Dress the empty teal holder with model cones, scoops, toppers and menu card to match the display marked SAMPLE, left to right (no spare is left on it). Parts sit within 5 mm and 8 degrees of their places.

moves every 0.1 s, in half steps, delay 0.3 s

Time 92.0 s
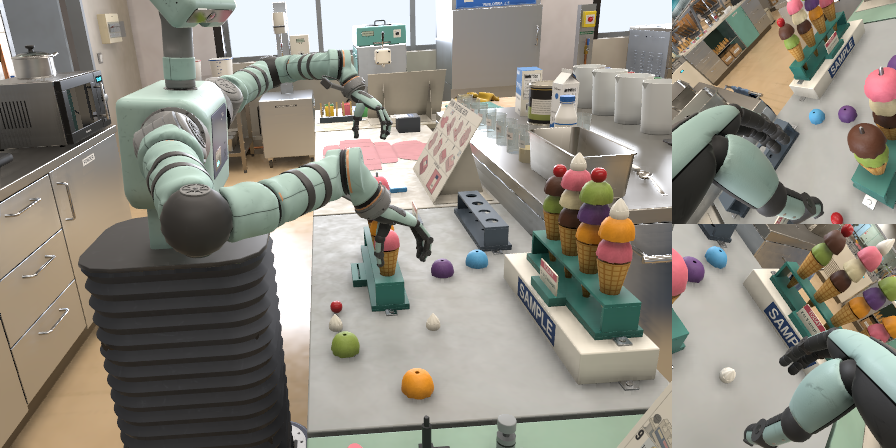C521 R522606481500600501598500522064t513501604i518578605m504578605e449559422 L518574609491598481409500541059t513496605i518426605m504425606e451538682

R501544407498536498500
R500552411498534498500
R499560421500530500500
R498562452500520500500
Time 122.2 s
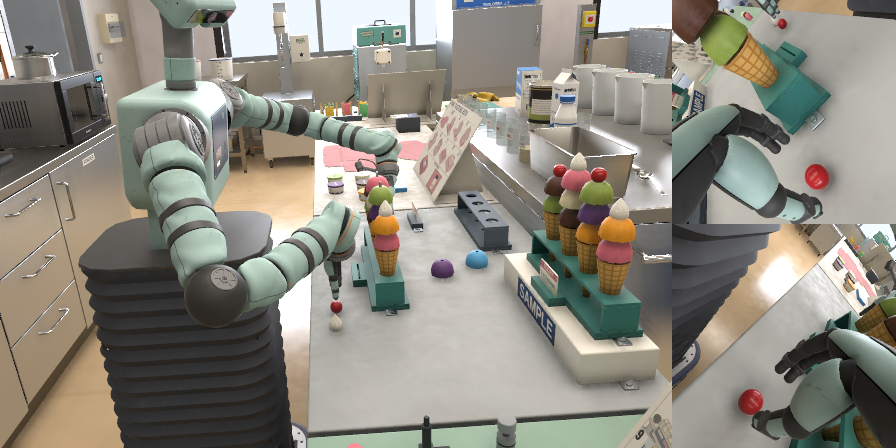C521 R491634515500600500499500600041t512512604i518566606m504566605e448593435 L527633615500600500499500600058t513496604i518425606m503425606e467572669

R496540503500498500500
R496542503i500494500m500495500e486528516
R498534500t500504500i500494500m500495500e486524514
R498520498t500504500i500494500m500495500
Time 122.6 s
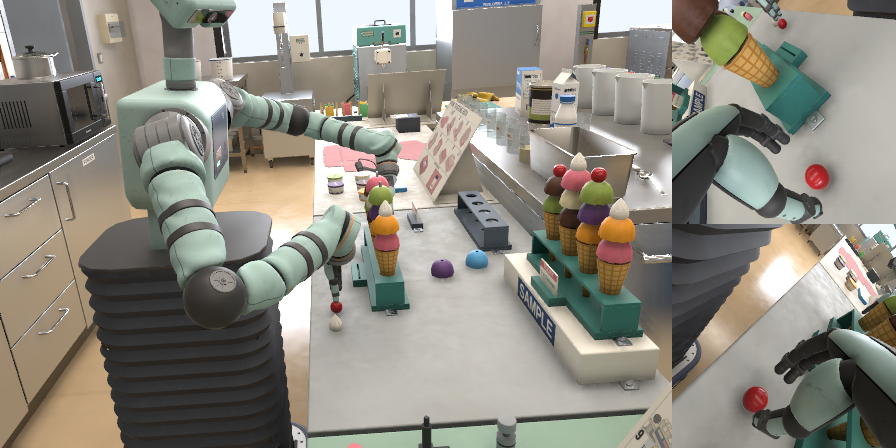C521 R491637515500600500499500600037t512515604i518564606m504564605e447594436 L527633615500600500499500600058t513496604i518425606m503425606e467572669

Ri500494500m500495500
R498498500t500504500i500494500m500495500
Rt500504500i500494500m500495500
Rt500499500i500499500m500495500
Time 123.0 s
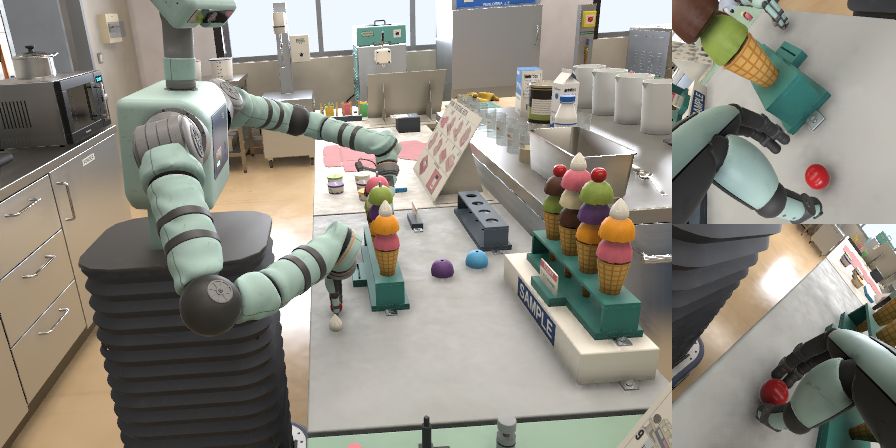C521 R490644515500600500498500600025t513520604i518557606m504558605e444598438 L527633615500600500499500600058t513496604i518425606m503425606e467572669

Rt500501500i499498499m500499500
Rt501507498i499494498m500499499
Rt501513497i499491497m500498498
Ri500492498
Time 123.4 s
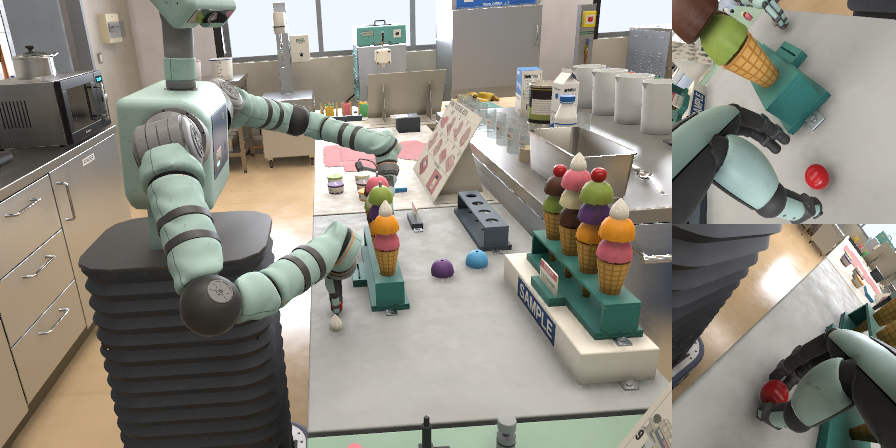C521 R490643515500600500498500600022t512519605i518554606m504553606e444598439 L527633615500600500499500600058t513496604i518425606m503425606e467572669

hold
hold
R498490500i499492497m500497499
R498456500
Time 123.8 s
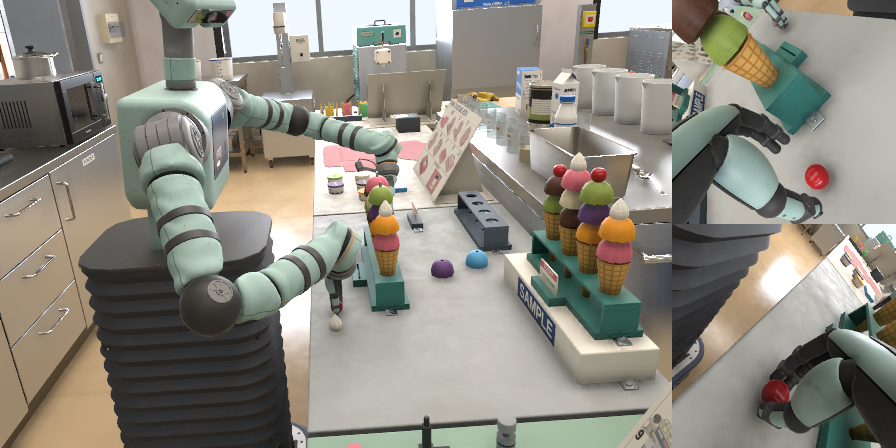C521 R490644515500600500498500600019t512521604i518553606m504553605e444598439 L527633615500600500499500600058t513496604i518425606m503425606e467572669

R500418498t501512497i499491497
R500396500t501513497
R500390502500502500500t501514496i499490497e539446479
R505388505500504500500m500496499e542444485
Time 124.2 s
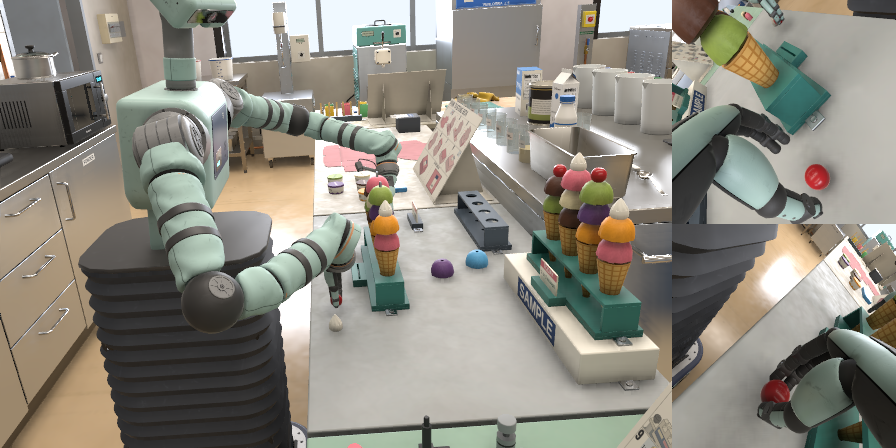C521 R490637515500600500498500600019t512521604i518553605m504553605e446596437 L527633615500600500499500600058t513496604i518425606m503425606e467572669

R512390510500508500500e549440492
R521394519500518502500e557442501
R533400527502526502500
R542410536502530500500
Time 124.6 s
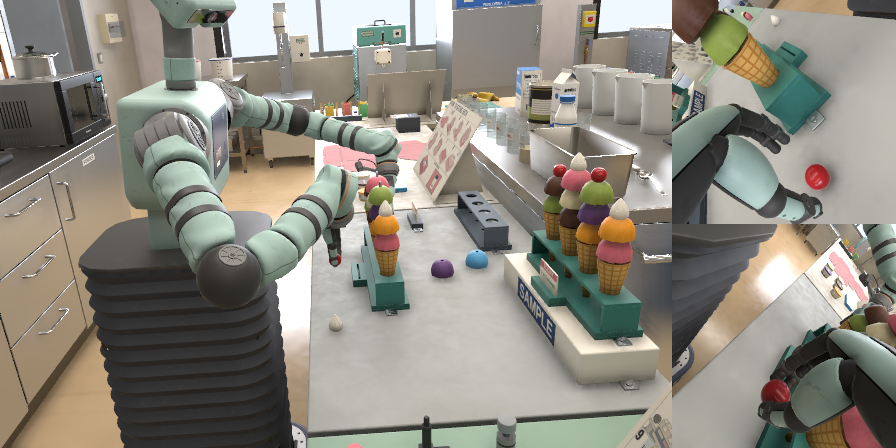C521 R492614516501600499501501600019t512522604i517553606m503553605e454584433 L527633615500600500499500600058t513496604i518425606m503425606e467572669

R549422539502534500500
R551436540502536500500
R551444540500538500500
R549448541500538498500
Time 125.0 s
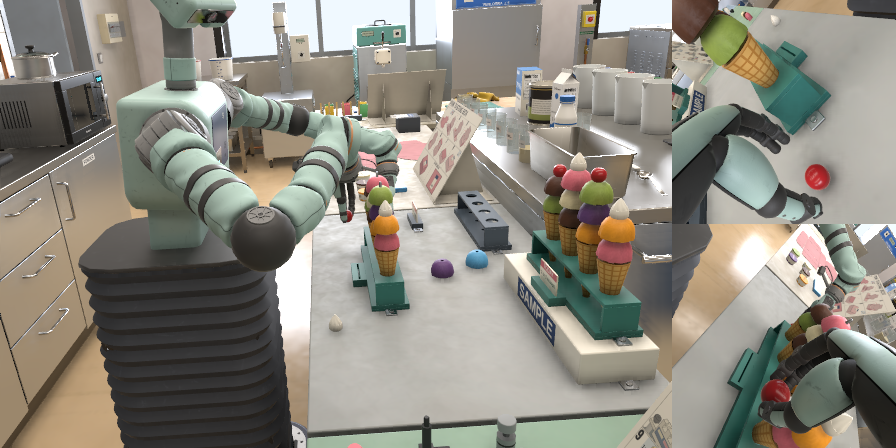C521 R500593523500600499521500598019t512522604i517553606m503553605e467571435 L527633615500600500499500600058t513496604i518425606m503425606e467572669

R549450541502538498500e550470545
R551452538502538498500
R548458537502536498500
R539482530500528498500
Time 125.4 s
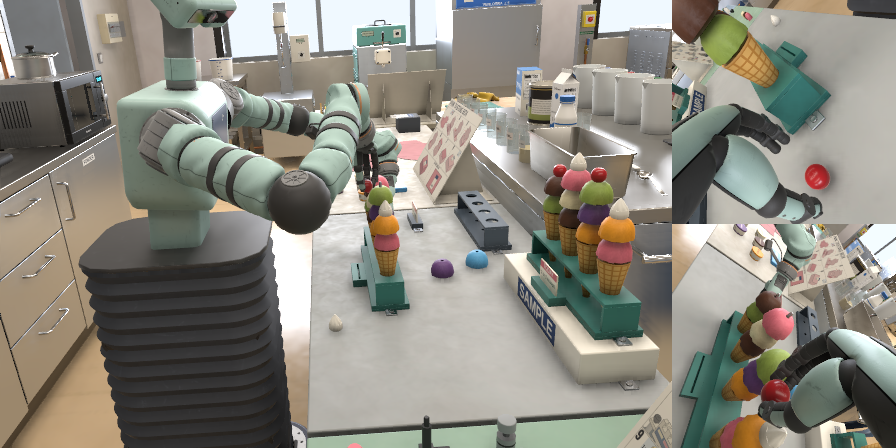C521 R511582532500600499548501588019t512522604i517553606m503553605e480562443 L527633615500600500499500600058t513496604i518425606m503425606e467572669

R526506522500520498500
R512510510502512498500
hold
hold
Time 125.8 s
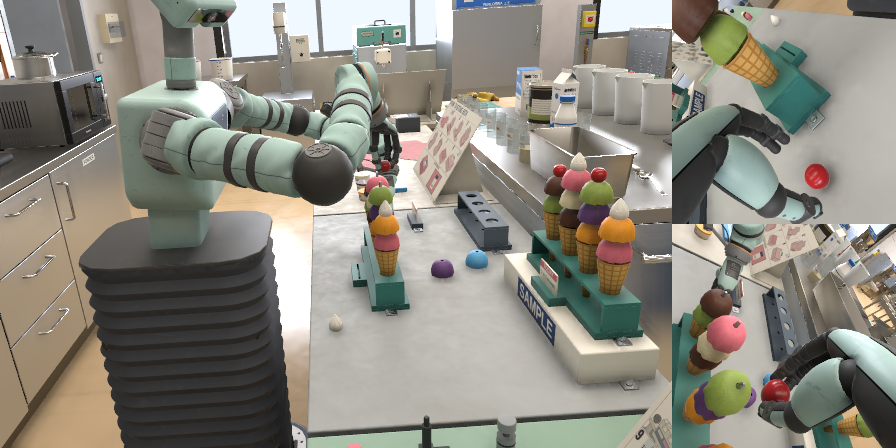C521 R521576539500600499567501574019t512522604i517553606m503553605e489555453 L527633615500600500499500600058t513496604i518425606m503425606e467572669

hold
hold
hold
R487508510 Lt500494500i500503500m500505500
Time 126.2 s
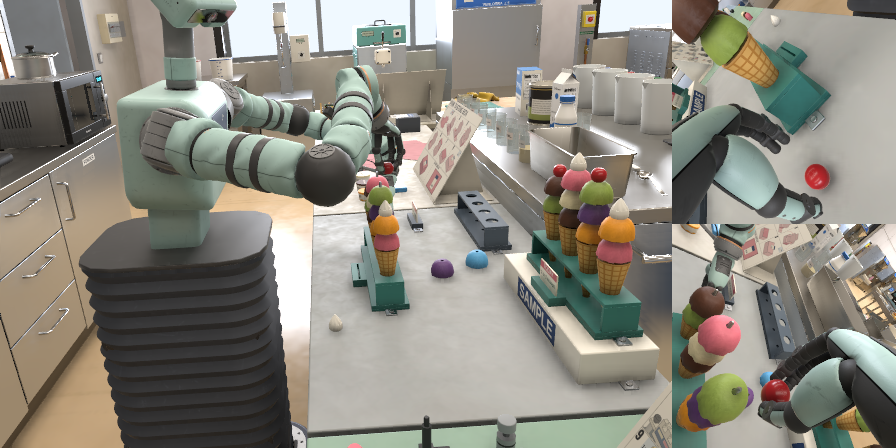C521 R522577540501600500570500571019t512522604i517553606m503553605e490555455 L527633615500600500499500600058t513496604i518425606m503425606e467572669

R477518518
R478516516 Li500504500m500505500
R485510510 Lt500496500i500504500m500505500
R493510505 Lt500497500i500504500
R496514501 Li500504500
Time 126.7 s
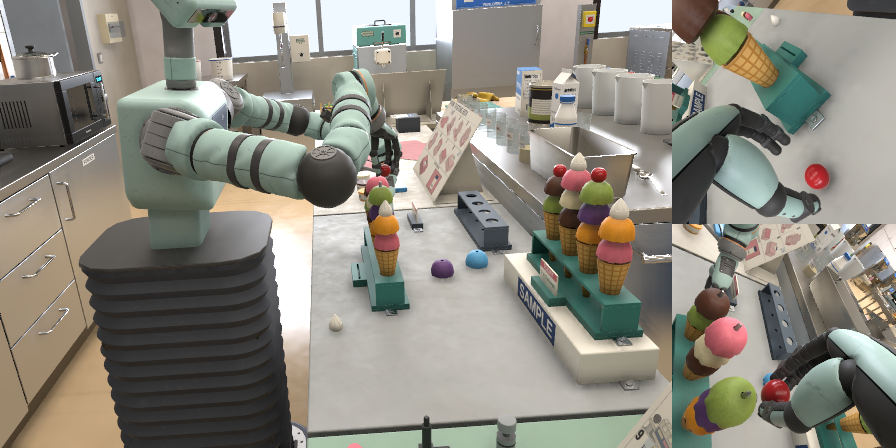C521 R520579542501600500570500572019t512522604i517553606m503553605e491557456 L527633615500600500499500600052t513492604i518427606m503429606e467572669

R498518498 Lt500496500i500502500
R500516498 Lt500499500
R498508498 Li500501500
Rt500513497
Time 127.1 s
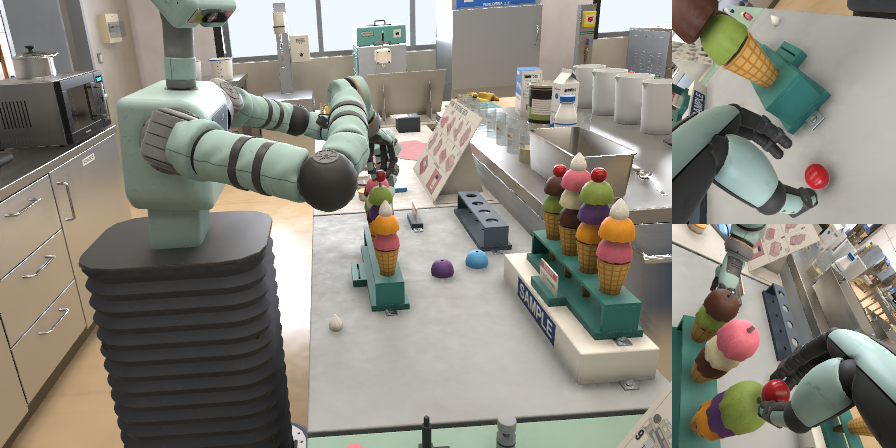C521 R518582544501600500570500572019t512522604i517553606m503553605e491559456 L527633615500600500499500600044t513489604i518432606m503433606e467572669

hold
hold
R498498498500496500500t500507499i500495499m500498499 L497520496500498500500t500495500i500505500m500506500
R498498498500492500500t501500500i500501500m500500501 L495540497
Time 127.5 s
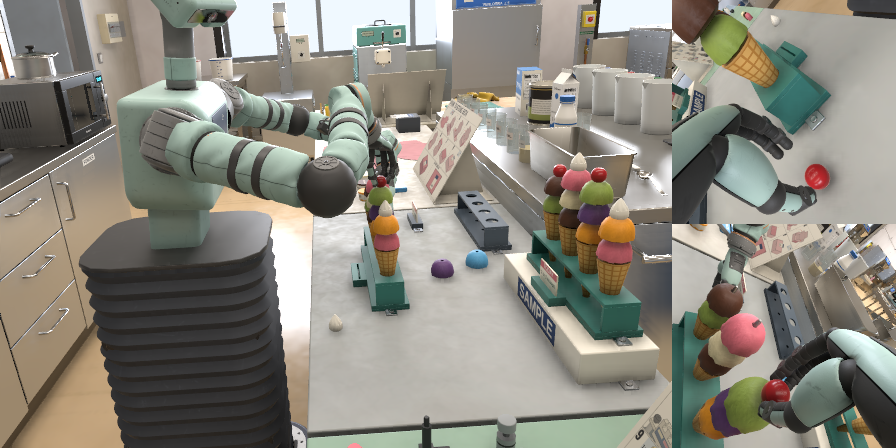C521 R518585544501600500570500572019t512522604i517553606m503553605e490560456 L527633615500600500499500600042t513488604i518433606m503433606e467572669

Rt501499500i500501500m500501500 L495544497i500506500m500506500
Rt501499500i500502500m500502500 L498536498t500496500i500506500m500506500
Rt500499500i500502500m500503500 L498518498t500496500i500506500m500506500
Rt500498500i500503500m500503500 L498502498t500496500i500507500m500506500
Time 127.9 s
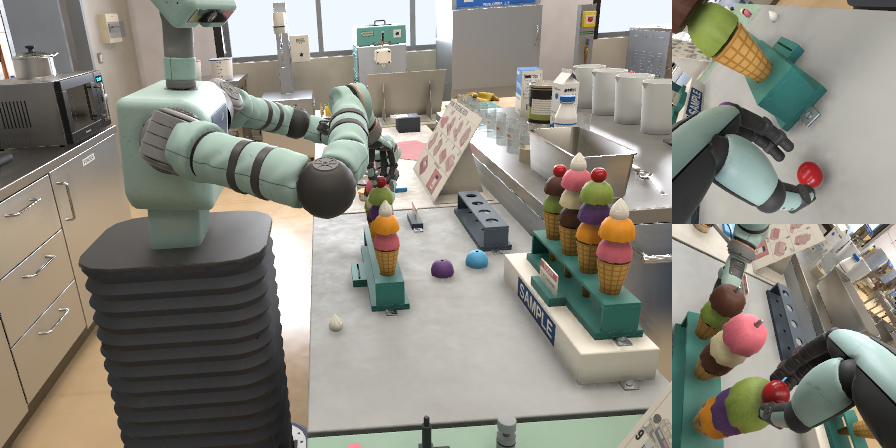C521 R518585544501600500568500574020t511521604i518553606m503553605e490561456 L527638614500600500499500600035t513485605i518437606m503438606e467575668

Rt500492500i500510500m500509500 Lt500496500i500507500m500506500
Rt501491500i500511500m500511500 Lt500495500i500507500m500506500
R498498498500502500500t501494500 Lt500499500i500503499m500502499
R498490500 Lt500493498i500505498m500502498
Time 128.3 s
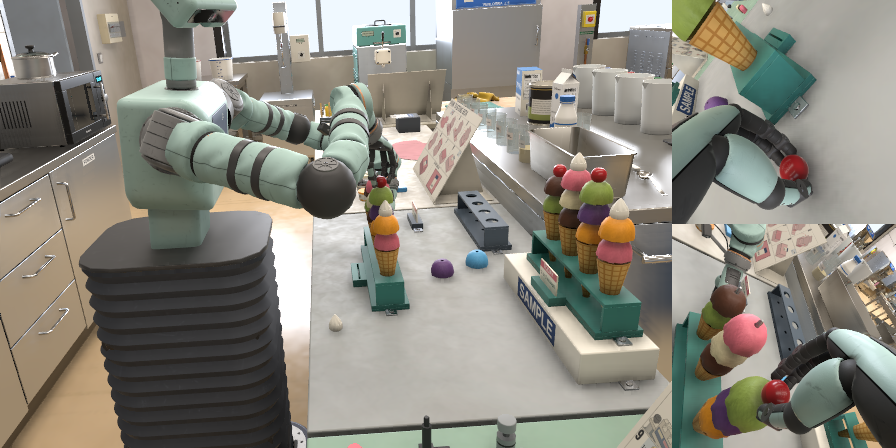C521 R518585544500600500567500574025t512519605i518556606m503556606e490561456 L527643614500600500499500600023t513480605i518444606m503445606e467578666

R498458500 Lt501488497i500507497m500503498
R495430495e508458501 Lt501484496i499509497m500504498
R481432473500492500500
R465452449500484500500 Li499510497m501505498
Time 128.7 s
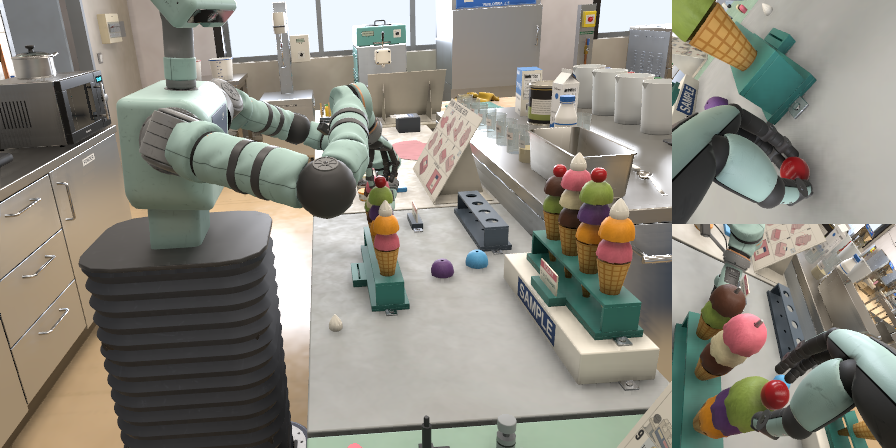C521 R518585544500600500568500573043t513512605i518567606m503567606e490560456 L527643614500600500499500600021t513481605i518448606m503448605e467578666

R454492430500478500500
R449532421500476502500 L497490496
R448550419500476502500e421546428 L498458498
R449552421498474502500e414542431 L498422498
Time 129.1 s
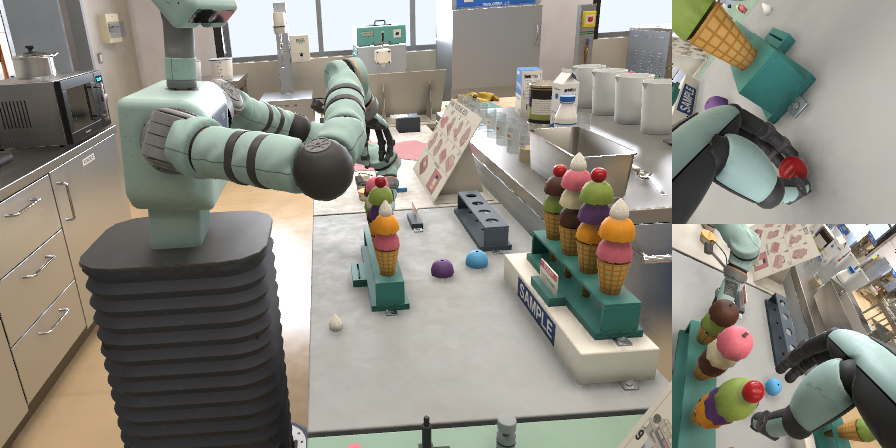C521 R515572539501600500564500577043t513511605i518567606m503567606e488552451 L527643614500600500499500600019t513479604i518448605m503448605e467578667

R447552421498474502500e407532436 L498402498
R447554423498476502500 L498396498
R450560427498476500500 L496394490498496500500
R454566430498476500500 L496394478498494500500
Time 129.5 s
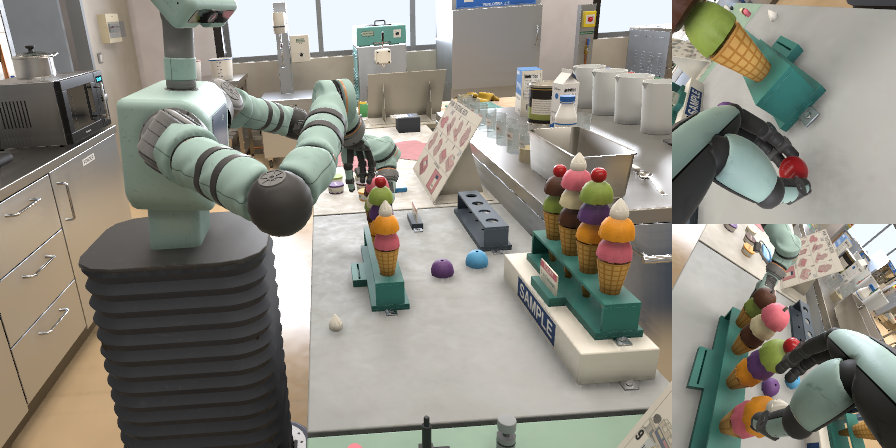C521 R505581521501600500548499588043t513511605i518567606m503567606e472560435 L527635614500600500498500600019t513479605i518448606m504448605e466573669

R460576442498480502500 L495400466500492502500
R468588452498486502500e427542489 L493406455500488502500
R479596469498492500500e443558501 L493412442498486500500t502485496m500505499
R487600482498496500500e459564513 L489418435500484500500
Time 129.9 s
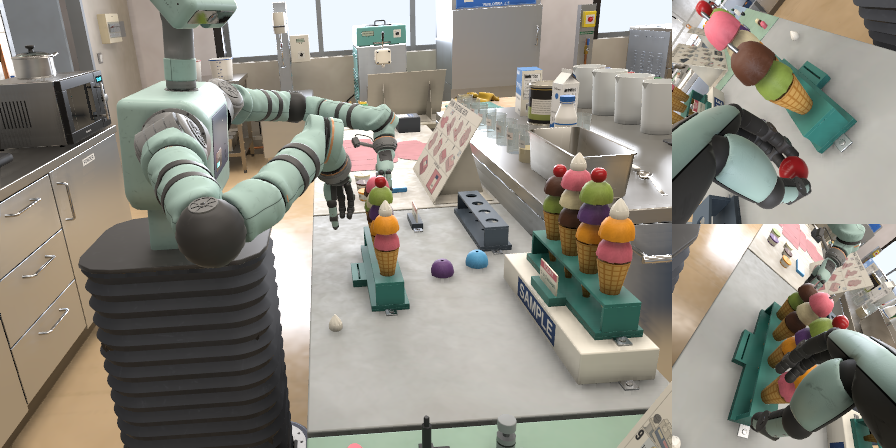C521 R494594506501600500532500595043t513511605i518567606m503567606e449564423 L527612611501600500496500600019t512479605i518448606m504448605e467561673

R493602493 L488426427500482500500
R496596499 L488436425498480500500
R496576501 L488466437498484500500
R498552500 L491494455498488500500
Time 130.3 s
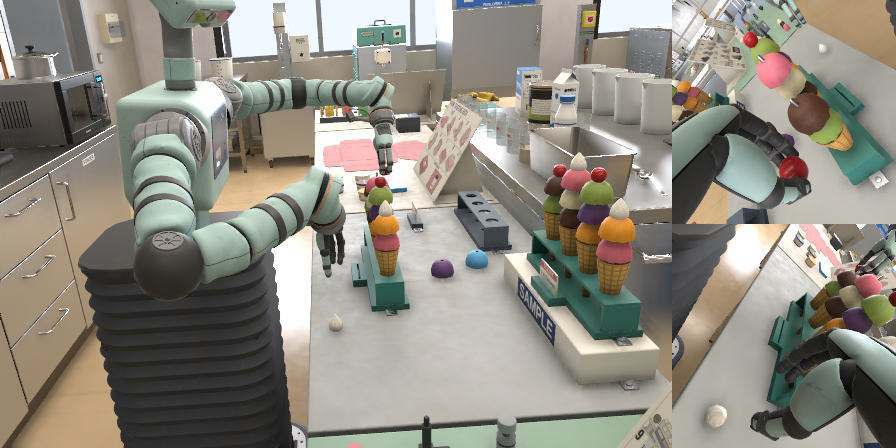C521 R490615498500600500524500597043t513511605i518567606m503567606e436576423 L525593599500600501485499599019t513479604i518448606m504448606e471552671

R498526500 L494502477
hold
hold
hold
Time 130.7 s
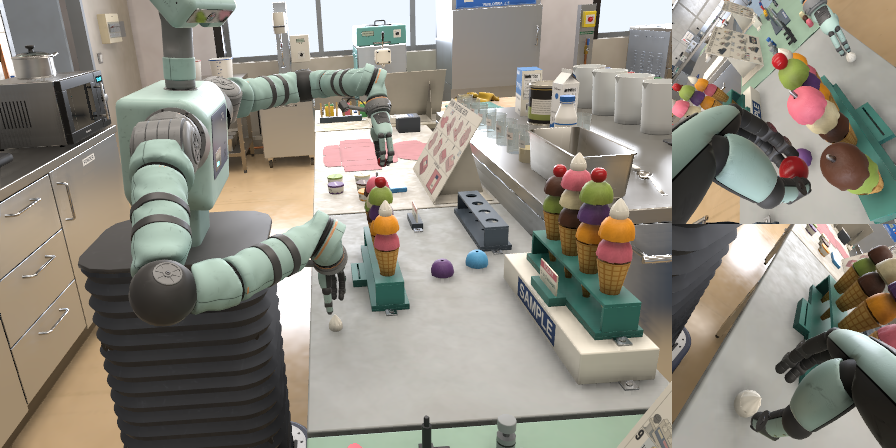C521 R490633498499600500524500597043t513511605i518567606m503567606e432586427 L523586585500600500473499596018t513479604i518448606m503448606e476547666

hold
hold
hold
L498498502
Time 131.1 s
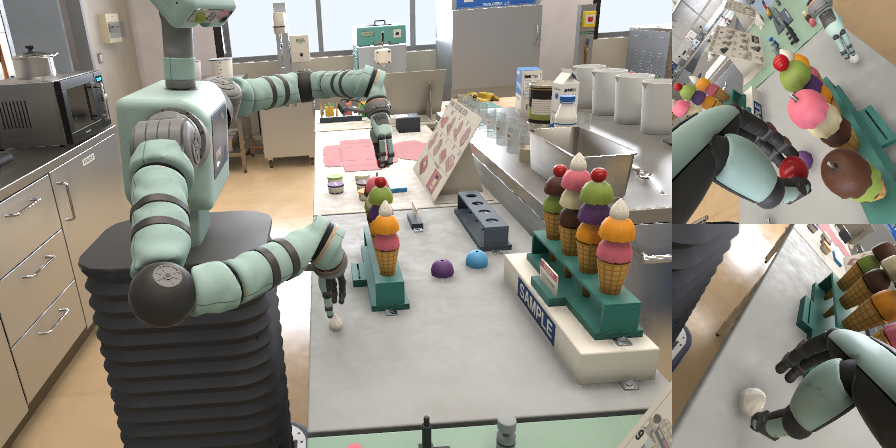C521 R489634498500600499524501597043t513511605i518567606m503567606e432587427 L523586585500600500473500596018t513479604i518448606m503448606e476548666

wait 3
L481508497
L466518491
L470516493
L481510495t503485496m500505498
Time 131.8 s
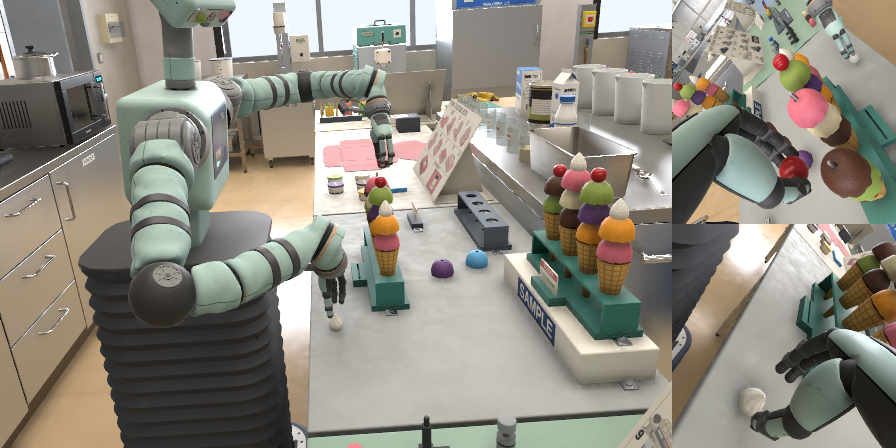C521 R489634498500600499525501597043t513511605i518567606m503567606e432587427 L523586585500600500473500596018t513479604i518448606m503448606e476548666

L491510497
L496514499
L498516500
L498516502
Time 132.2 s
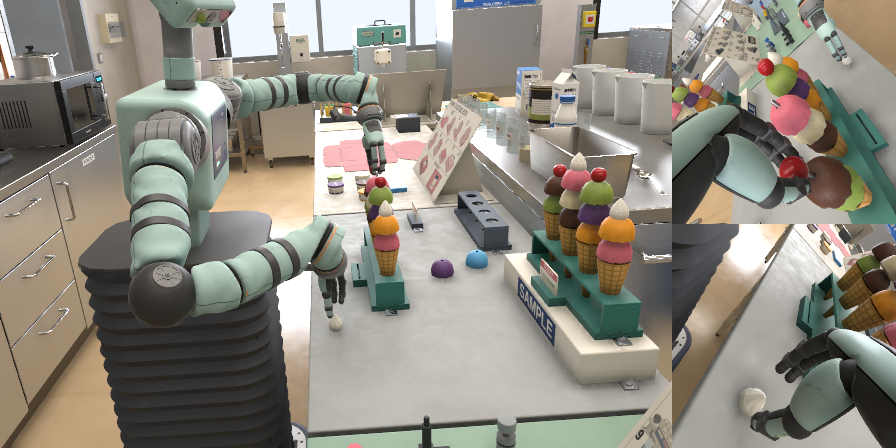C521 R489634498500600499525501597043t513511605i518567606m503567606e432587427 L518590583500600500473500596018t513479604i518448606m503448606e475549667

L498508502
hold
hold
R498520502t500506500i500494500m500494500 L498498500500504500500t501492498i500505498m500502499
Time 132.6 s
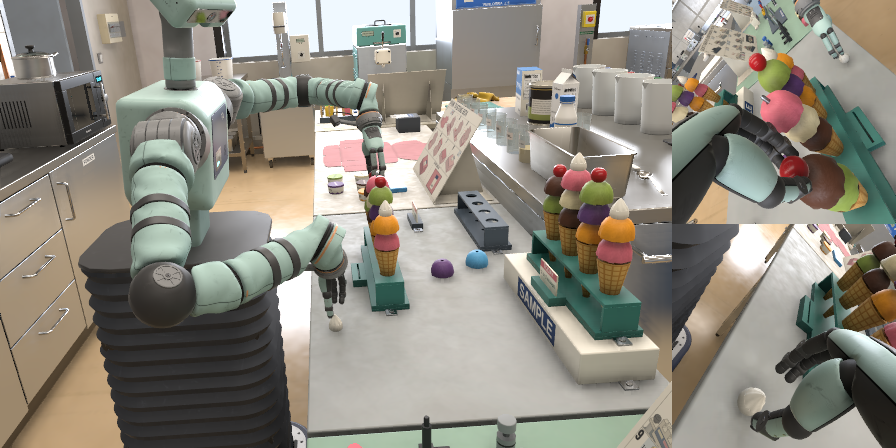C521 R490634498500600500525501597043t513511605i518567606m503567606e432587427 L518594583500600500473500596018t514479604i518448606m503448606e475551667

R499540504502500500500e489534518 L498498500500506500500t499500500i500501500m500501500
R499542504t500506500i500494500m500494500 Lt500501500i500499500m500499500e502494500
R498536502t500505500i500493500m500494500 Lt500501500i500498500m500498500
R498520500t500504500i500493500m500494500 Lt500501500i500498500m500497500
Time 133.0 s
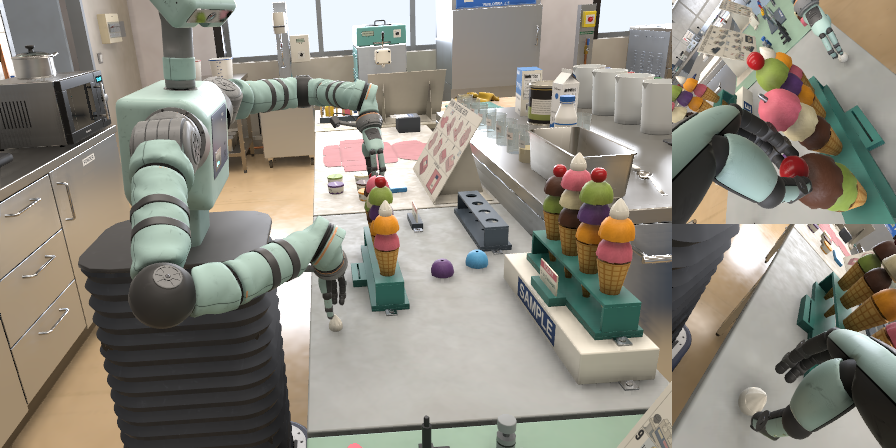C521 R489636498500600500525501597041t513512605i518566606m503566606e431588428 L518594583500600500474500597019t514479604i518448606m503448606e475552667

Rt500504500i500493500m500494500 Lt500502500i500497500m500497500
Rt500504500i500492500m500494500 Lt500508500i500490500m500490500
Rt500500499i500498499m500494499 Lt499506500
Rt500503499i500495498m500499499 L498498500500498500500t499502500i500494500
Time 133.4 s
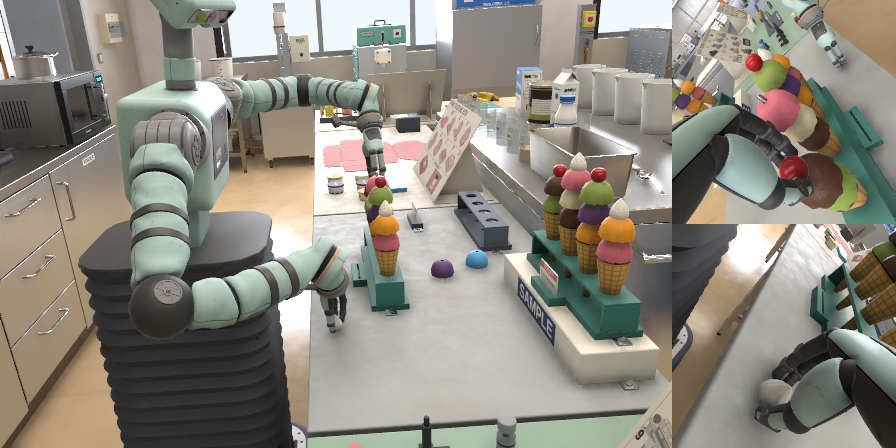C521 R490644498500600501524500597026t513519605i518557606m503558606e429593431 L518594583500600500475500597023t514481605i518445606m503446606e475551667

Rt501509498i500493498m500499499 L498492500
Rt501515497i500491498m501498499 L498460500
Rt501517496i499490497m501496498 L498426500
L501408504
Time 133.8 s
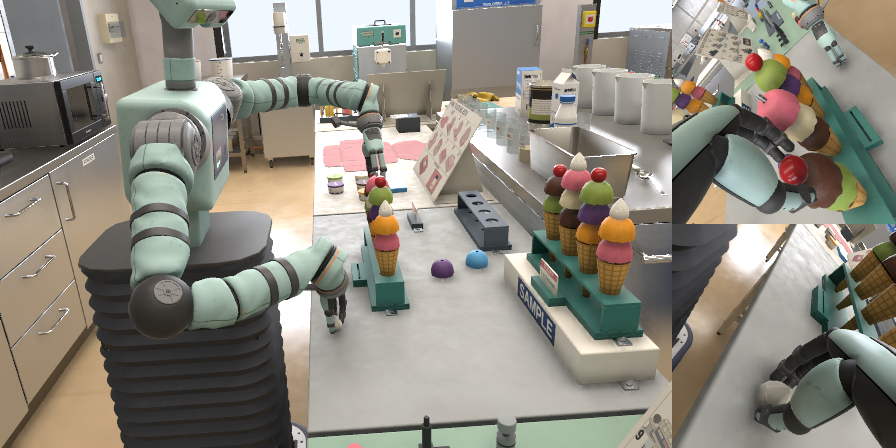C521 R490644498500600500524500597023t513518605i518554606m503553606e429593431 L518594583500600500475500597038t513487605i518436606m503437606e475551667

Ri499489496 L508406511500498500500
L530432534
R500490500m500496499 L551462555
R500452502 L563488567
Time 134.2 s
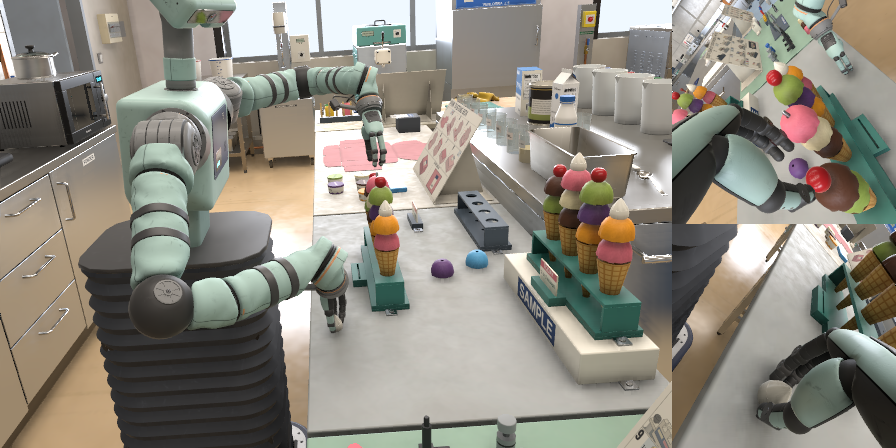C521 R490644498500600500525500597021t513520604i518553606m504554605e429593431 L518581583500600500475500597037t513485605i518436606m503436606e475544667

R500412502 L566506570
R498394500 L566512570
R498392500e526438474 L559510563502498498500
R498390500e524438476 L542508548
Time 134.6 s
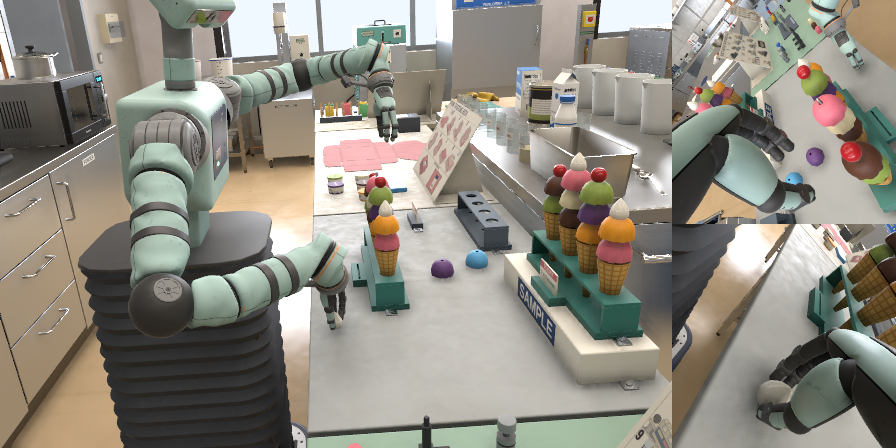C521 R490640498500600500525500597021t512520604i518553606m503554605e430591429 L528572594500600500474500597037t513485605i518436606m503436606e474540668

R498390500 L527504530
R498392498 L512500514
R498392500
R501390506502502500500
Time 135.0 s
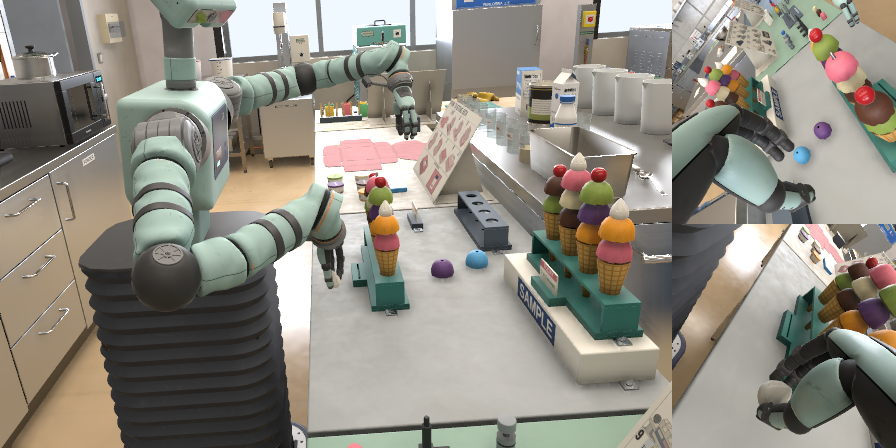C521 R490617498500600500525500597021t512520604i518553606m503554605e436577423 L541574607500600499473500596037t513485605i518436606m503436606e476543667

R504392512502504500500t503515496i499490497e528436498
R513400528500506502500e552452508
R524412547500510502500e576464520
R537432567502516500500e597484535
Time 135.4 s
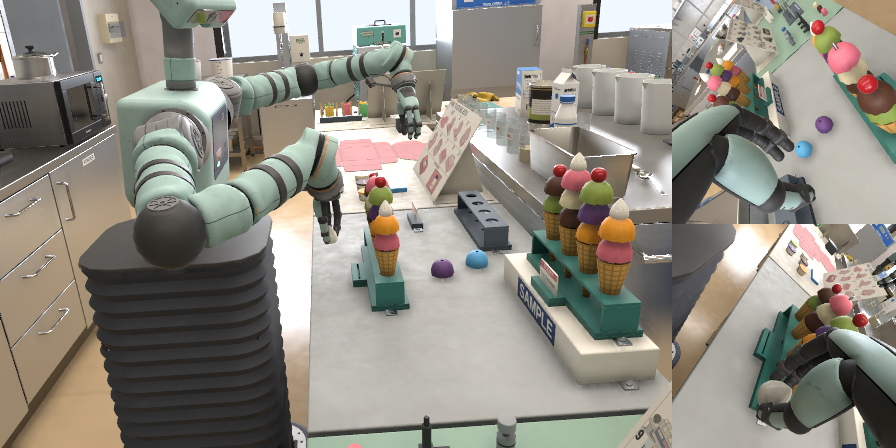C521 R490594499500600500525500597021t512520604i518553606m503553605e441559420 L543574609500600500473500596037t513485605i518436606m503436606e476543666

R544456582502520500500e612498553
R547474592502522500500e613504563
R548488594502524498500e605504572
R548494596502524498500e596504580
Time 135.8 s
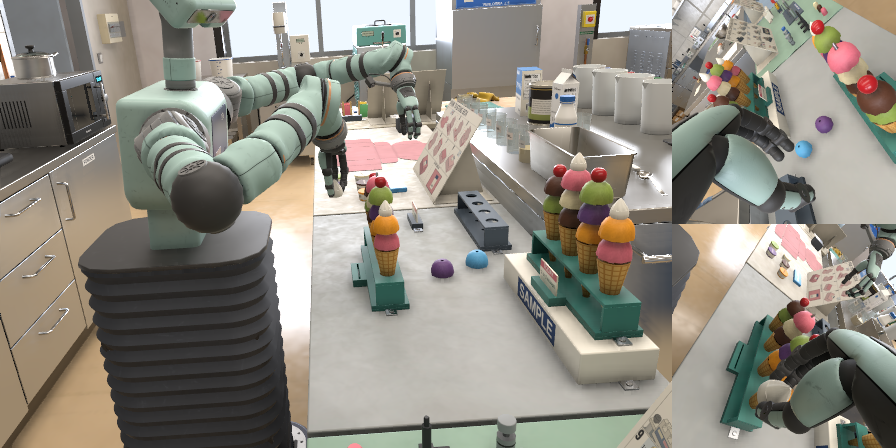C521 R495575508500600500533500594021t514520604i518553606m503553605e456551424 L543574609500600500473500596037t513485605i518436606m503436606e476543666

R548496596502524498500e587502585
R548498594502524498500e577500591
R548498594502524498500e568498592
R548498594502522498500t500515497e556496594
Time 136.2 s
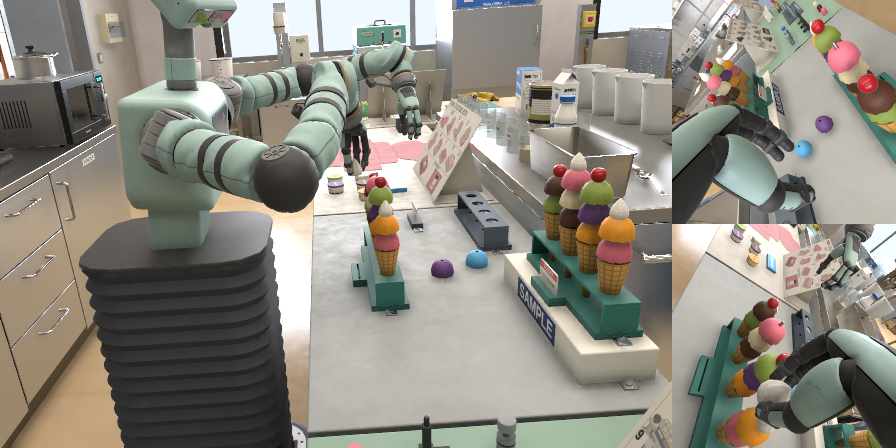C521 R506572528499600500549501587021t514520604i518553606m503553605e479551440 L543575609500600500473500596037t513485605i518436606m503436606e476543666

R545502588502522498500e545498592
R533516568501518496500
R521530541501510496500
R509522517
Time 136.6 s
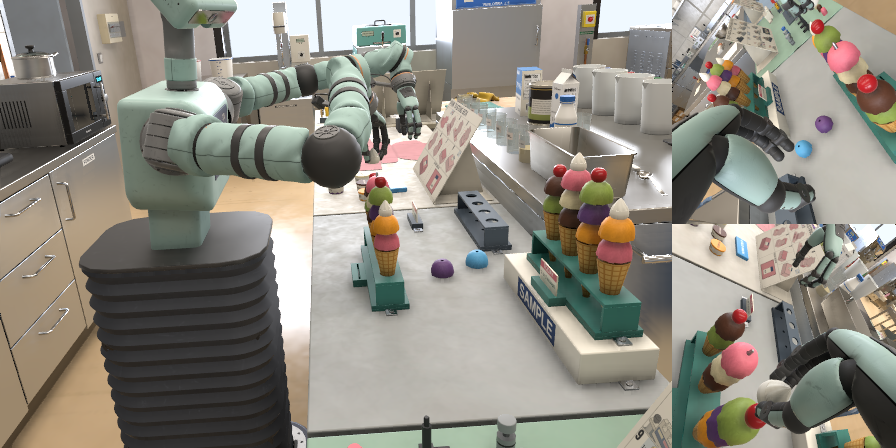C521 R517572549499600499563501578021t514520604i518553606m503553605e494549461 L543575609500600500473500596037t513485605i518436606m503436606e476543666

R500508502502502500500
hold
hold
hold
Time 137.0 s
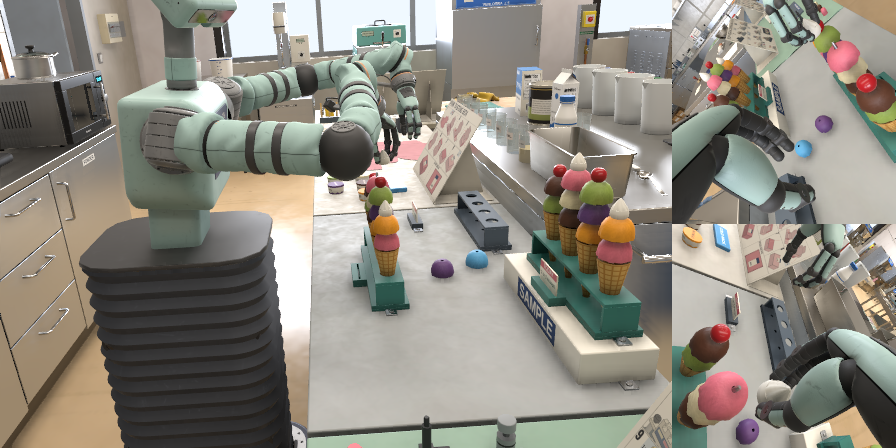C521 R522577560500600499569501572021t513520605i518553606m503553605e498551471 L543575609500600500473500596037t513485605i518436606m503436606e476543666

hold
hold
L497496496
hold
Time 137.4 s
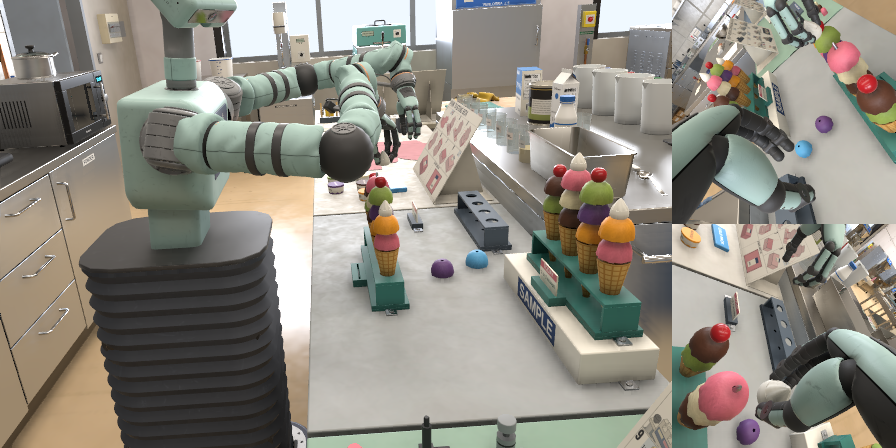C521 R522577560500600500570500572021t513520605i518553606m503553605e498551471 L543575609500600500473500596037t513485605i518436606m503436606e476543666

hold
hold
R487508510
R477520520
R481518517
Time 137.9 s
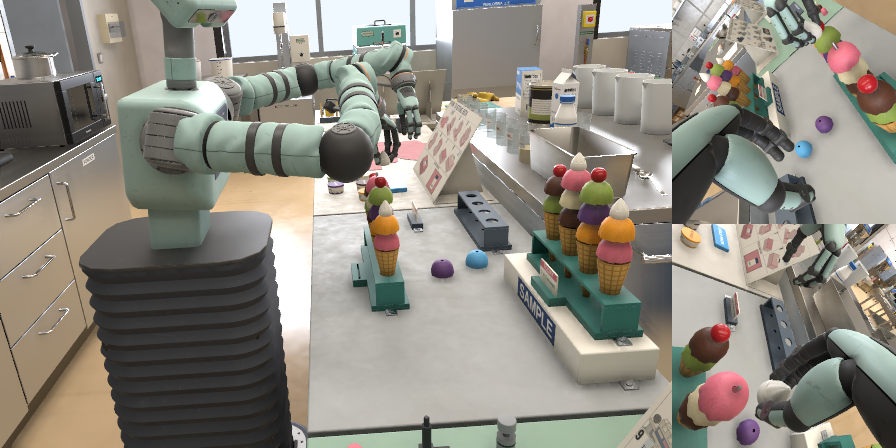C521 R522577560500600500570500572021t513520605i518553606m503553605e498551471 L543574609500600500473500596037t513485605i518436606m503436606e476543666

R487510510
R492510503
R496514499
R498516498
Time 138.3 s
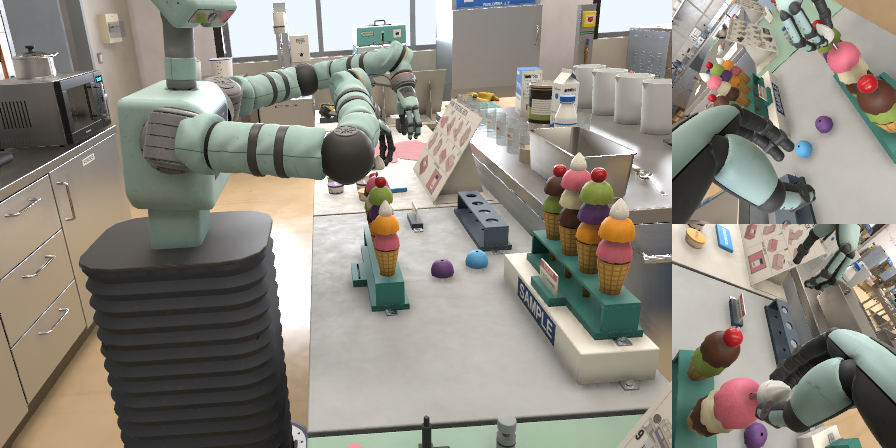C521 R519581563500600500570500572021t513520605i518553606m503553605e499553474 L543575609500600500473500596037t513485605i518436606m503436606e476543666

R498516498
R498508498
hold
R498498498
